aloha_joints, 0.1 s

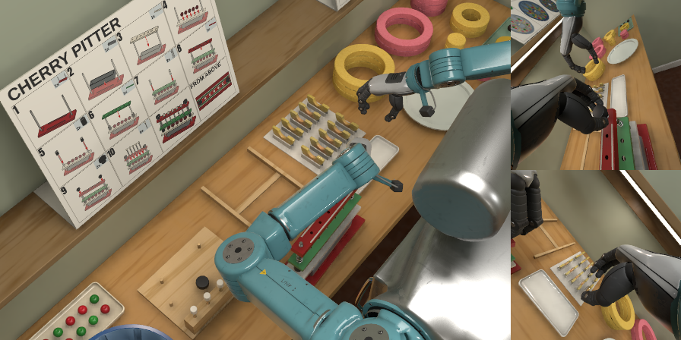R joints 27 90 -45 128 50 -40 42, 397 -353 203, 7 1 -100, 97 23 7, 41, tips 15 19 125, 24 75 125, 7 75 126. L joints 68 -2 -88 100 37 -67 46, 335 -188 192, 4 -6 -100, -53 85 -8, 22, tips 15 -27 124, 24 -64 125, 6 -64 126. Torso joints 439. Base. Camera -44 588 1383, 38 -44 -82, -76 -65 0
[1.187, -0.041, -1.533, 1.744, 0.652, -1.166, 0.810, 0.23, 0.015, -0.027, 0.124, 0.024, -0.064, 0.125, 0.006, -0.064, 0.126, 0.476, 1.578, -0.779, 2.236, 0.877, -0.693, 0.738, 0.43, 0.015, 0.019, 0.125, 0.024, 0.075, 0.125, 0.007, 0.075, 0.126, 0.439, 0.000, 0.000, 0.000]

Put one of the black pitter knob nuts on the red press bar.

[1.175, -0.040, -1.541, 1.738, 0.639, -1.155, 0.810, 0.07, 0.016, -0.043, 0.120, 0.023, -0.058, 0.124, 0.006, -0.057, 0.123, 0.476, 1.578, -0.779, 2.236, 0.877, -0.693, 0.738, 0.44, 0.015, 0.018, 0.125, 0.024, 0.076, 0.125, 0.007, 0.075, 0.125, 0.439, 0.000, 0.000, 0.000]
